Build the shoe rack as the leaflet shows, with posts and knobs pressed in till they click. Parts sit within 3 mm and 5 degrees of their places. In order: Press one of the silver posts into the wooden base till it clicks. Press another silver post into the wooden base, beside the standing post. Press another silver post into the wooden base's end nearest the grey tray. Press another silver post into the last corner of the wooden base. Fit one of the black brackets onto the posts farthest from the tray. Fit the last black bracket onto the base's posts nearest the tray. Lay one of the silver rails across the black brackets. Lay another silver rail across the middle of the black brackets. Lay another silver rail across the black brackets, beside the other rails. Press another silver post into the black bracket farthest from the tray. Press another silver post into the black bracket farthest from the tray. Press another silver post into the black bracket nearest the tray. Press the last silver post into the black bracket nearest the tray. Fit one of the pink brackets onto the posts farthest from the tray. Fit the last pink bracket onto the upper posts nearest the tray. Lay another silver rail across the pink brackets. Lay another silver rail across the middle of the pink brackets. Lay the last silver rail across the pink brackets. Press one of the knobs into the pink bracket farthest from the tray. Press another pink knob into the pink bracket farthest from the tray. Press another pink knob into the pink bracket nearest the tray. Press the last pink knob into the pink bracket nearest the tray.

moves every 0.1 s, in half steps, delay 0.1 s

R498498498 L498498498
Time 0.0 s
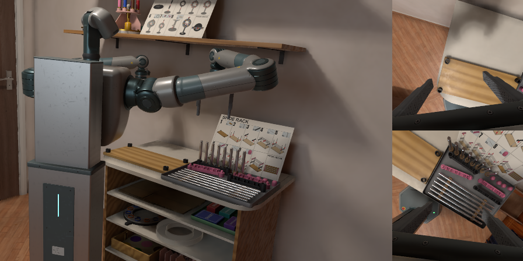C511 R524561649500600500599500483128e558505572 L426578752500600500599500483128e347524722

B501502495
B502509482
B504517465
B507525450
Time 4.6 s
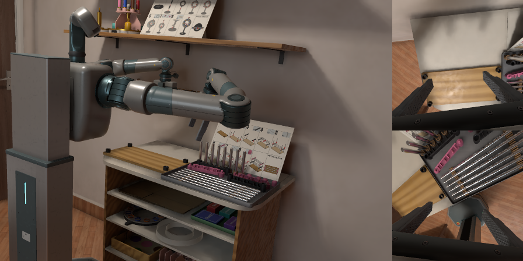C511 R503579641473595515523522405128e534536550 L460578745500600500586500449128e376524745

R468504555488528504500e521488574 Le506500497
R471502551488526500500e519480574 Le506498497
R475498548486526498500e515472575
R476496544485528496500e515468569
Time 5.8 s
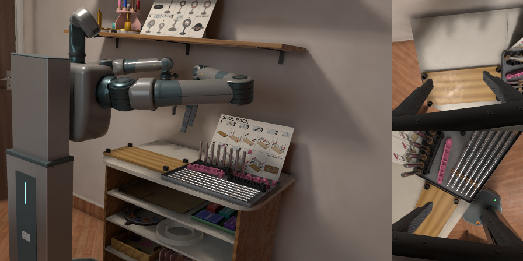C511 R494580663482598505476501403128e540520582 L460578745500600500586500449128e376524745

R506488513494524485500e491448534
R508488511494522487500e490452528
R509488509494520489500e489456524
R509488507496520488500e489460522
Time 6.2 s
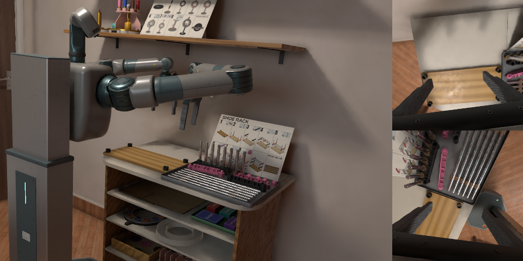C511 R496578665491600502463499407128e539511587 L460578745500600500586500449128e376523745

R509488505496518488500e491464518
R509490503497514490500e492470515
R506490501497512492500e492474513
R506492501499510494500e493480509
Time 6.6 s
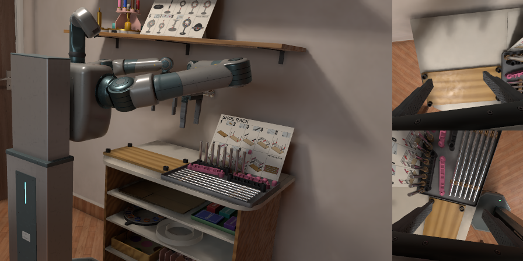C511 R498576666497600501453499412128e537505590 L460578745500600500586500449128e376524745

hold
R500496500
R498496500500502498500
hold
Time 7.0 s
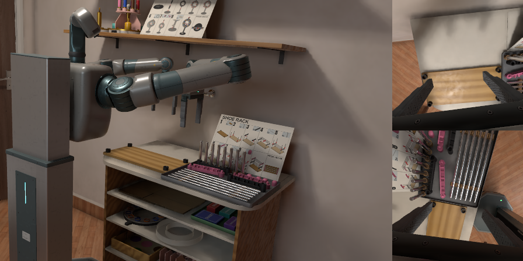C511 R499576667499600500449500414128e536502590 L460578745500600500586500449128e376524745

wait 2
R498498498
hold
R495496497
hold
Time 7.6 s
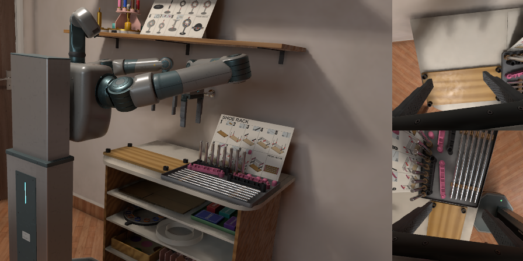C511 R499576667500600500449500414128e536502591 L460578745500600500586500449128e376524745

hold
hold
R505512521500500500460 L462498502500498500500
R515526546500500500460 L424498504500494500500
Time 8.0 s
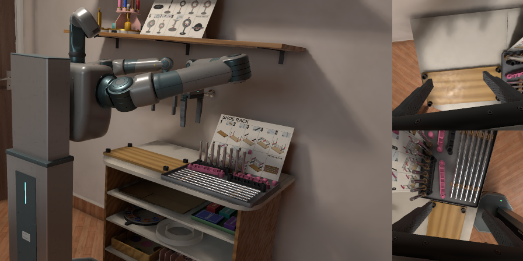C511 R499575666500600500449500414128e536502590 L460578745500600500586500449128e376524745

R526544575500502500460 L386498507500490500500
R530552592500504500460e496514582 L364498509500488500500
R536558600500504500460e493516588 L354498508498488500500
R538560599502504498483 L349498507498488500500
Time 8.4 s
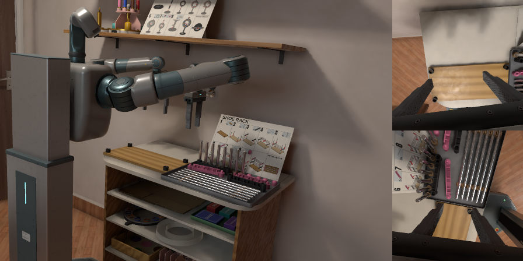C511 R502581677499600499448499415057e536503599 L445578746500600501588500453128e361524751

R539560599 L349498507498488500500
R540560601502504498500 L349498507500488500500
R540560601 L349498507498488500500
R535558598e479536590 L347498507498488502500
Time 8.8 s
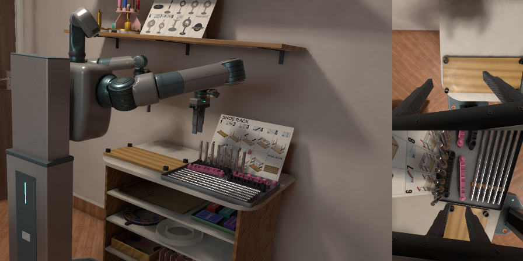C511 R509591693500600499446499416040e534507614 L421578748501600501591500459128e337526755

R529548581502502500500e479528576 L347498507498488502500
R521536559 L347498507498488502500
R513518534 L349498507498488502500
R506508515 L349498507498488502500
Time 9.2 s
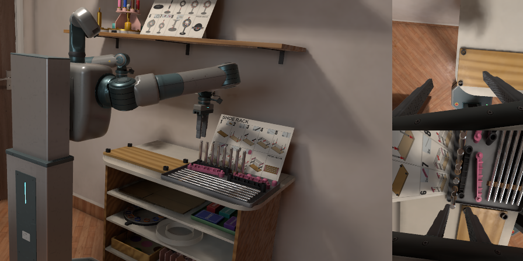C511 R514600707499600499445499416040e531512627 L396578750501600500594500466128e313527754

R503500504 L351498507500486500500
L351498507500486500500
L351498507500486502500
L351498507498488502500
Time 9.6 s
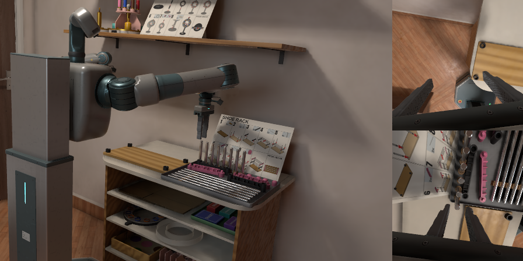C511 R515601710499600500445499416040e531513628 L372578751501600500596499473128e288529747

L351498507498488502500e373504422
L353500506500488502500
L354498508500488500500
L359498507500488502500
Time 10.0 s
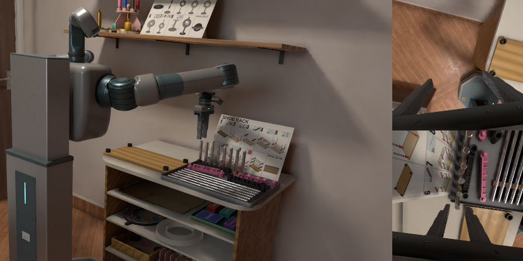C511 R515601710500600500445499416040e531513628 L347578753500600500598499480128e266530734

L380498506500490502500
L407498502500492502500
L443498501
hold
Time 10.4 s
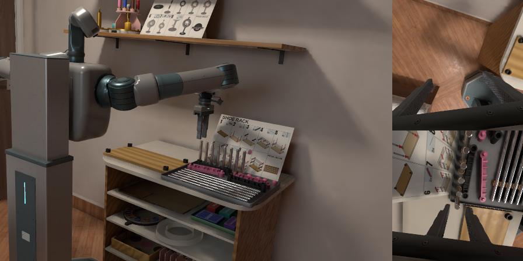C511 R515601710500600500445500416040e531513628 L326578754500600500599500485128e251532721

hold
hold
hold
hold
hold
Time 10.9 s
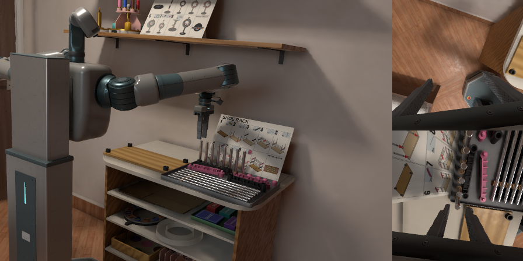C511 R515601710500600500445499416040e531513628 L323578755500600500599500486128e249532718

hold
R502498498 L501496496
R504498497
hold
L499496496
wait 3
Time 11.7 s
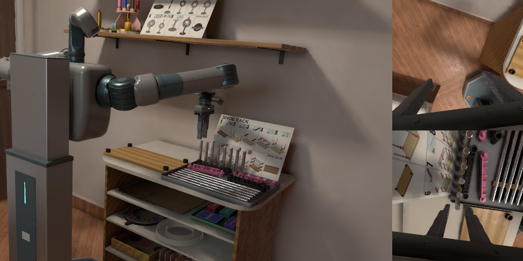C511 R516601710500600500445500416040e531513628 L323577754500600500599500486128e249532718

R499518496
R499538496
R499560496
R502568498
R502560498
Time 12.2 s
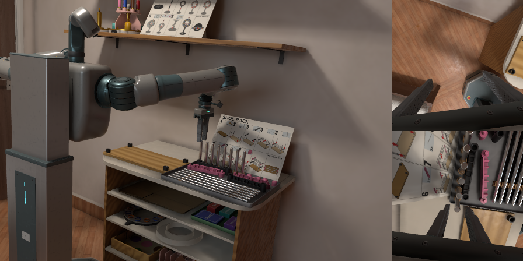C511 R516606709500600500445499416040e531516629 L323577754500600500599500486128e249532718

R502546498502502500500
R499528496
hold
hold
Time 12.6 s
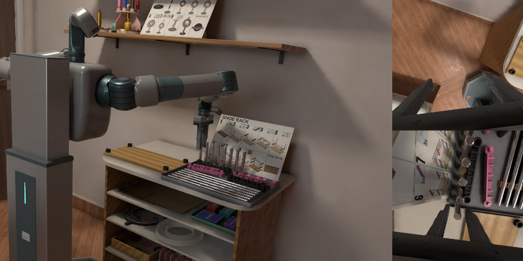C511 R516615710500600500445500417040e531520630 L323577754500600500599500486128e249532718

hold
hold
R502498498500500500460
hold
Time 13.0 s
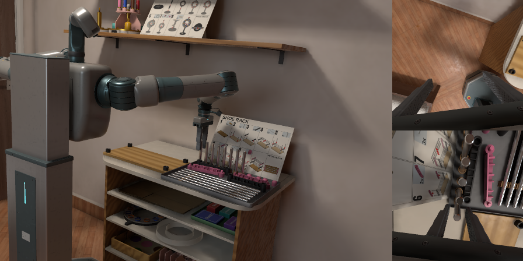C511 R516616709500600500444500417039e532521630 L323577754500600500599500486128e249532718

hold
R500498498
R498482498
R498452498
R485428506
